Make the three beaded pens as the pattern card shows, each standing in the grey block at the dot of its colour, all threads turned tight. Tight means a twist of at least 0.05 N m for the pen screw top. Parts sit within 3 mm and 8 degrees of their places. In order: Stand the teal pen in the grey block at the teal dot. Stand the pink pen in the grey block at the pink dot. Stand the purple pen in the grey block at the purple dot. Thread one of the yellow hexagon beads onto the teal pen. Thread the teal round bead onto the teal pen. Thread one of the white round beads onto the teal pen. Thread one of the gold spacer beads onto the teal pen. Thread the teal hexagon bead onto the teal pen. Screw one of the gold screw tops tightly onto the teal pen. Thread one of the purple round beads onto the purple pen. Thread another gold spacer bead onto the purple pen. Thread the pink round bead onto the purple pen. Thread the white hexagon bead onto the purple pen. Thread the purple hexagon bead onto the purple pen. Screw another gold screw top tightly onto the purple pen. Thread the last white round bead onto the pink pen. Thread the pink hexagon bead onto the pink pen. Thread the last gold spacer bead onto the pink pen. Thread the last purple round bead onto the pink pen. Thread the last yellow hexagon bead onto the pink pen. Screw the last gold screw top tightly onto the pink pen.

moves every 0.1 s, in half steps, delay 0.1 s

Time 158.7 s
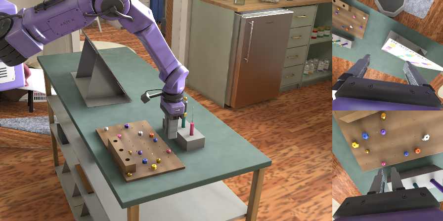C527 R510666528500600500465500594022e462547487 L444584620500600501436500577094e354520604

hold
hold
hold
hold
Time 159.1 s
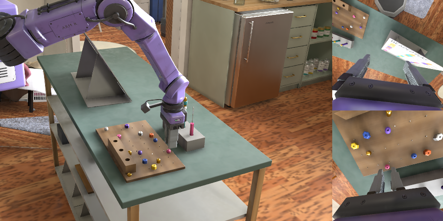C527 R510672525500600500465500594022e464550488 L444584621500600501436500577094e354520604

hold
R497514496
R497530496
R497536496
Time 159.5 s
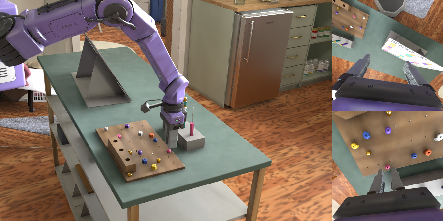C527 R510672525500600500465500594022e464550488 L444584621500600501436500577094e354520604

R497534496
R497524496
R497514496
hold
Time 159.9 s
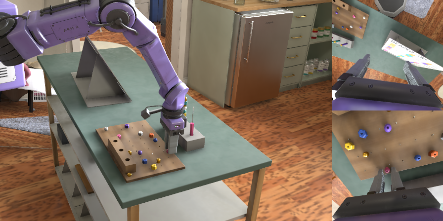C527 R510678525500600500465500594022e465554490 L444584621500600501436500577094e354520604

R495502497
hold
hold
R497500496500500500487
hold
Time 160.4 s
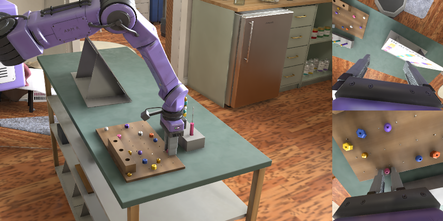C527 R510679525500600500465500594022e466555490 L444584621500600501436500577094e354520604

hold
hold
hold
hold
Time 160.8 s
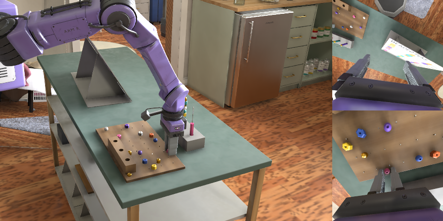C527 R510679525500600500465500594013e466555490 L444584621500600501436500577094e354520604

hold
hold
R497494494500500498497
R497488494
R496470499
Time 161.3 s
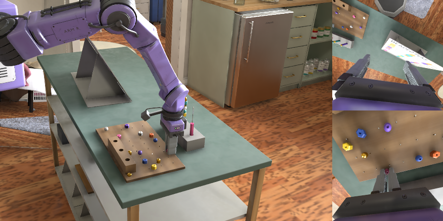C527 R510679525500600500465500594011e466555490 L444584621500600501436500577094e354520604

R495448507498498498500
R494424525498496498500
R492408554498494500500e491484534
R489400576500492500500e490486542
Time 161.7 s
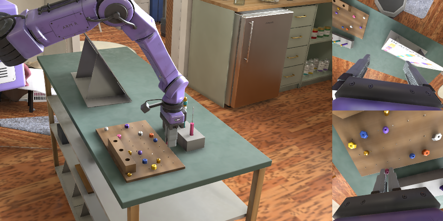C527 R510670528500600500464500593011e464550489 L444584620500600501436499577094e354520604

R487396593500490500500e492492554
R488398597500490500500e489496564
R488396599500490498500e490502570
R492402600498492500500e493514576
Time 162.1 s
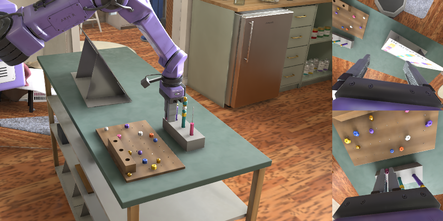C527 R509654543500600500460500591011e460542492 L444584621500600501436499577094e354520604

R497410604498492500500e498532585
R504434600498492502500
R515468593497492505500
R516494572497494505500
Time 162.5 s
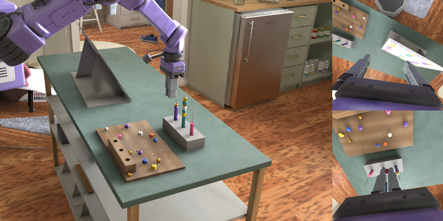C527 R510640559500600499455500590011e457539500 L444584621500600501436500577094e354520604

R509512549497496505500
R497516525497496505500
hold
hold
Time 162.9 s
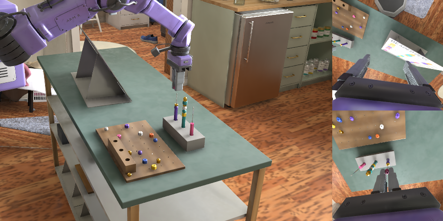C527 R515639569499600499454500589011e458546509 L444584621500600501436500577094e354520604

hold
hold
hold
R468520486
hold
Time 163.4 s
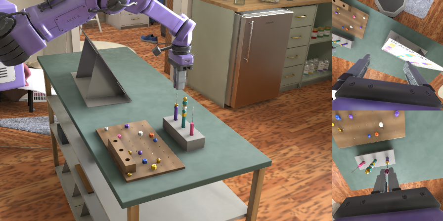C527 R516639570500600500454500589011e458547509 L444584621500600501436500577094e354520604

hold
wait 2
R465528485
R465538485
R465544485
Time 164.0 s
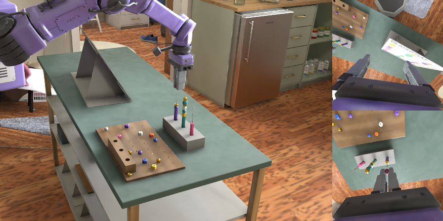C527 R516639570500600500454500589011e458547510 L444584621500600501436500577094e354520604

R465544485
R466542487
R465542485
R463546485
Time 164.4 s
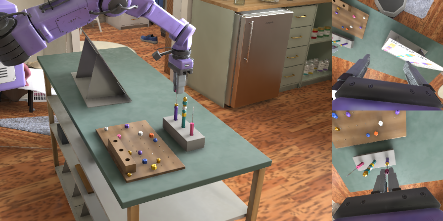C527 R516643570500600499454500589011e459549511 L444584621500600501436500577094e354520604

R463552485
R463560485
R463568485
R465562485
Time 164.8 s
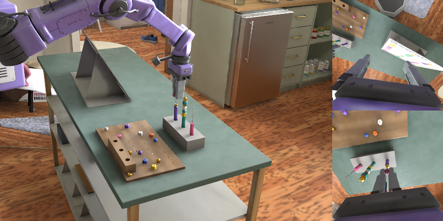C527 R516649570499600499454500589012e459551512 L444584621500600501436500577094e354520604

R465550485
R465536485
hold
hold
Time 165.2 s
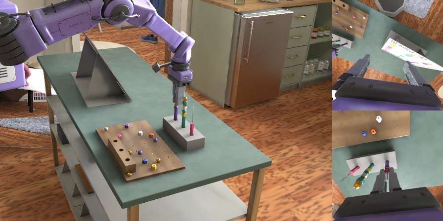C527 R516654570500600500454500589013e460554513 L444584621500600501436500577094e354520604

R461520483
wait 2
R461520483495496507510
R461518483495496507509
hold
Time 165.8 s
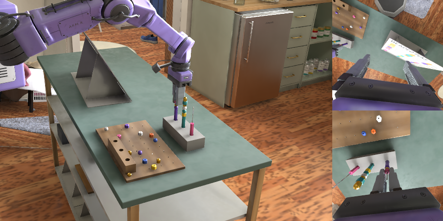C527 R516654570500600500454500589015e460554513 L444584621500600501436500577094e354520604

hold
R462514485
R463506485
R457490482497498505500
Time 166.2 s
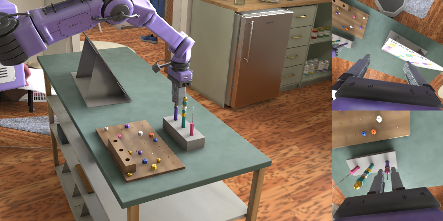C527 R516654570500600500454500589022e460554513 L444584621500600501436500577094e354520604

R445478471496502503500
R428482462498510502500
R412502452498522500500e493482495
R404530447498530500500e495492505
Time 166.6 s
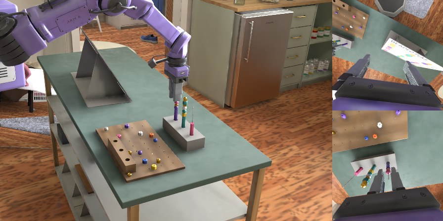C527 R512649568501600501458500591022e458548510 L444584621500600500436500577094e354520604

R403554445498538502500
R408568449498540502500
R414574452500542500500
R423572457500540500500
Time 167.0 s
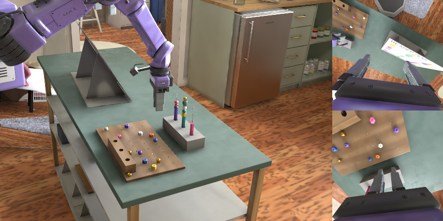C527 R497657560500600500477500597022e455541508 L444584620500600501436499577094e354520604

R428574460500534500500
R439566466500524500500
R456556474
R471538484
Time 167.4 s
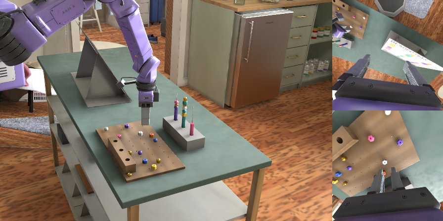C527 R486668554500600500495500600022e453541513 L444584621500600501436500577094e354520604

hold
hold
hold
hold
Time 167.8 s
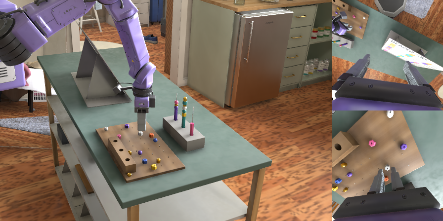C527 R484672553500600500496500600022e453542515 L444584621500600501436500577094e354520604

hold
R496516499
R496532499
R496540499
R498536498
